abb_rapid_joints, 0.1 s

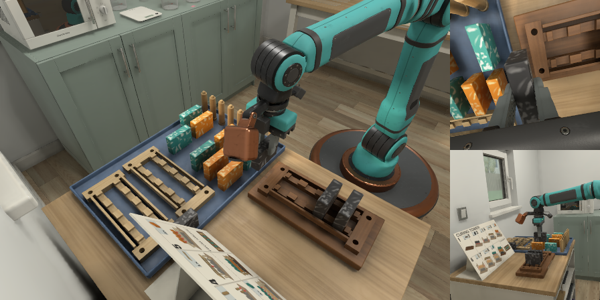R joints 13 8 90 0 81 -17, 728 -155 957, 0 -1 -100, -7 100 -1, 25. Camera 1153 128 1436, -50 -51 -70, -71 71 -1
MoveAbsJ [13.0,8.4,90.3,-0.4,80.9,-16.8], vmax, fine, tool0;
g_MoveTo 24.6;

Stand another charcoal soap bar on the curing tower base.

MoveAbsJ [7.9,6.2,94.6,-0.1,78.8,-11.8], vmax, fine, tool0;
g_MoveTo 0.0;
